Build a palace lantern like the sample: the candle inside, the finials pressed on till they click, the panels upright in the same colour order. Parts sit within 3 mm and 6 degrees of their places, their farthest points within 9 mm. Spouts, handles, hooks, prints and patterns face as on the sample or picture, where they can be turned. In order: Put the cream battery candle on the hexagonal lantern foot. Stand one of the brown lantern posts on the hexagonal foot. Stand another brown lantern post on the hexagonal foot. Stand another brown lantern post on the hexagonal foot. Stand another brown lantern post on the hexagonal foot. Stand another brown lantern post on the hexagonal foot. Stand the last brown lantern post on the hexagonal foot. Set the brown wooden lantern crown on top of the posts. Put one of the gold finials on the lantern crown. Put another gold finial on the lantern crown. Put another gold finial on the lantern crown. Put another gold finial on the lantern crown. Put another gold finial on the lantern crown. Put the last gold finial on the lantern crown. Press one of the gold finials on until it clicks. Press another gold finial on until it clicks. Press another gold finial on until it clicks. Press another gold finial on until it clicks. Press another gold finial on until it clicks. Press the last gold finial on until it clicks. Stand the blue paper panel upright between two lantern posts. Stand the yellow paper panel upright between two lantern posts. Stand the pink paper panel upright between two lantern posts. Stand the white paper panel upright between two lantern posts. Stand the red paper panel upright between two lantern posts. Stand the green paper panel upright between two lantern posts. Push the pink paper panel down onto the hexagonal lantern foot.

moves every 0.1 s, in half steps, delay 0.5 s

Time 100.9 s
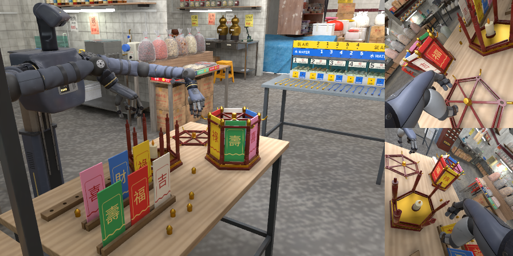C520 R436591551498600497599502514040t515519624i524574625m506574625r490540566l478539559e354552496 L503628660500600500461500592046t514483625i524424626m506423625r490460566l478461559e428576724

R433470429
R433470429502500501500 L498500499
R437470433
R444474442502500501500
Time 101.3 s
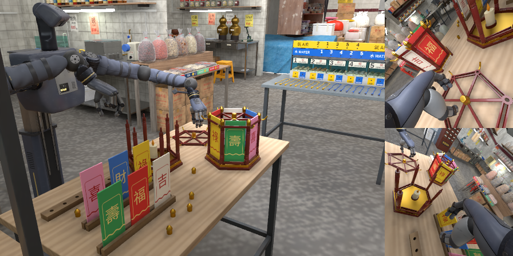C520 R421584534499600498599501514040t515519624i524574625m506574625r490540566l478539559e334552490 L505640660500600500461500592046t514483625i524424626m506423625r490460566l478461559e429581720

R459482455
R472488468
R483492481
R492496491
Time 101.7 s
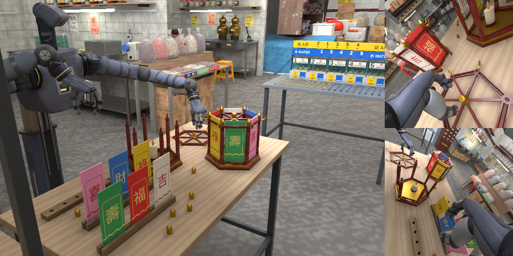C520 R406577518500600499599500514040t515519624i524574625m506574625r490540566l478539559e313554489 L505641660501600500461500592046t514483625i524424626m506423625r490460566l478461559e429582719

R498498496
hold
hold
L493512500t501494500i500505500m500504500
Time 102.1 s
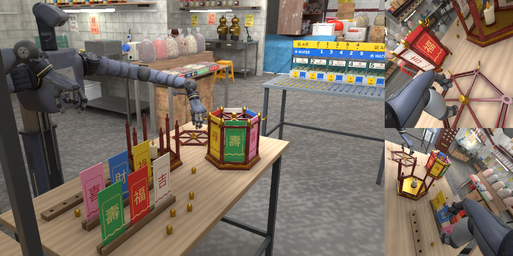C520 R398573510500600500599500514040t515519624i524574625m506574625r490540566l478539559e303555490 L505641660501600500461500592046t514483625i524424626m506423625r490460566l478461559e429581719

L484526500i500506500m500505500
L484538500t500494500m500505500
L490544501t500494499i499503499m500503499
L496540500t501480495i499510498m500509497r500500497l501500498
R500500500 L498530499t500500499i500501500m500501500r500500499l501500500
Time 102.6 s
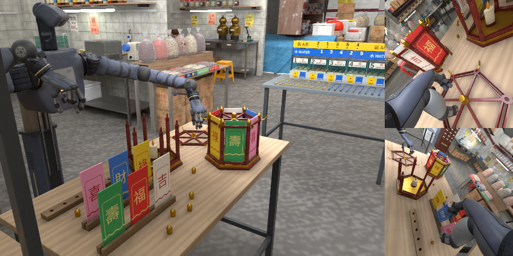C520 R397573509500600500599500514040t515519624i524574625m506574625r490540566l478539559e302555491 L505641660501600500461500592046t514483625i524424626m506423625r490460566l478461559e429581719

L500518500t500505501i500498501r500500501l500500501
L500510500500502500500t499511502r500500501
L500504500t500505501r500500501
Lt500501500
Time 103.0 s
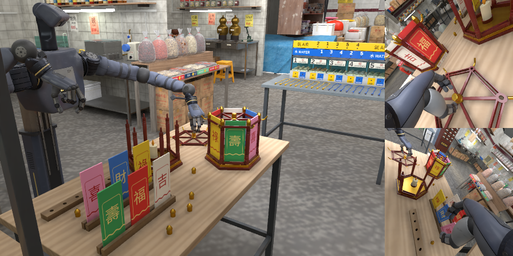C520 R397573509500600500599500514040t515519624i524574625m506574625r490540566l478539559e302555491 L502649660501600500461500592033t515477625i524430625m506428625r490460566l478461559e427584720

hold
hold
L502500497
L501500494
